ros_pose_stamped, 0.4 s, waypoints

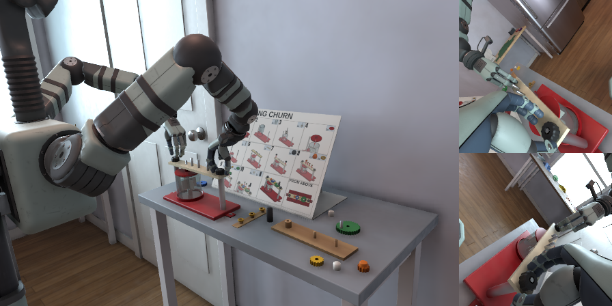R 473 -154 137, 2 0 -100, -3 100 0, 35, tips 13 15 105, 20 63 106, 5 63 105, -8 34 54. L 476 69 151, -3 0 -100, 13 99 0, 34, tips 13 -16 105, 20 -62 105, 5 -63 105, -8 -34 55. Base. Camera -184 -902 469, 66 70 -27, 72 -69 -7
right_pose: {position: {x: 0.4733, y: -0.1536, z: 0.1366}, orientation: {x: -0.017, y: 1.000, z: 0.002, w: 0.008}}
right_gripper: {position: 0.0351}
right_thumb: {thumb_x: 0.0131, thumb_y: 0.0154, thumb_z: 0.1048}
right_index: {index_x: 0.0205, index_y: 0.0630, index_z: 0.1057}
right_middle: {middle_x: 0.0052, middle_y: 0.0633, middle_z: 0.1054}
right_ring: {ring_x: -0.0085, ring_y: 0.0336, ring_z: 0.0540}
left_pose: {position: {x: 0.4756, y: 0.0693, z: 0.1512}, orientation: {x: -0.067, y: -0.998, z: 0.001, w: 0.013}}
left_gripper: {position: 0.0335}
left_thumb: {thumb_x: 0.0125, thumb_y: -0.0162, thumb_z: 0.1047}
left_index: {index_x: 0.0201, index_y: -0.0621, index_z: 0.1051}
left_middle: {middle_x: 0.0051, middle_y: -0.0626, middle_z: 0.1047}
left_ring: {ring_x: -0.0082, ring_y: -0.0341, ring_z: 0.0553}
base: {forward: 0.0000, left: 0.0000, turn_left: 0.000}

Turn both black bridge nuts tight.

right_pose: {position: {x: 0.4730, y: -0.1535, z: 0.1369}, orientation: {x: -0.017, y: 1.000, z: 0.002, w: 0.008}}
right_gripper: {position: 0.0346}
right_thumb: {thumb_x: 0.0132, thumb_y: 0.0156, thumb_z: 0.1049}
right_index: {index_x: 0.0205, index_y: 0.0634, index_z: 0.1055}
right_middle: {middle_x: 0.0052, middle_y: 0.0630, middle_z: 0.1054}
right_ring: {ring_x: -0.0085, ring_y: 0.0339, ring_z: 0.0554}
left_pose: {position: {x: 0.4752, y: 0.0700, z: 0.1496}, orientation: {x: -0.067, y: -0.998, z: 0.000, w: 0.013}}
left_thumb: {thumb_x: 0.0127, thumb_y: -0.0169, thumb_z: 0.1041}
left_index: {index_x: 0.0200, index_y: -0.0616, index_z: 0.1050}
left_middle: {middle_x: 0.0053, middle_y: -0.0626, middle_z: 0.1045}
left_ring: {ring_x: -0.0082, ring_y: -0.0336, ring_z: 0.0549}
